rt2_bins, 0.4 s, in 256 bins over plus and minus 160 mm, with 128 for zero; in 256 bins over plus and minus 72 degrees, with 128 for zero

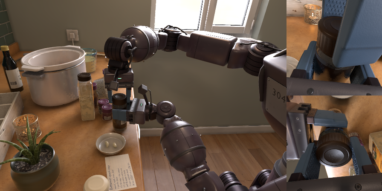R 686 -181 136, 0 0 -100, 100 6 0, 51. L 691 -180 86, 98 -21 -4, -21 -98 0, 52. Camera 673 437 484, -10 -87 -48, -99 10 4

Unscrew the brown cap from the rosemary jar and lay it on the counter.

0 128 128 128 129 128 209 144 128 127 128 128 128 116 138
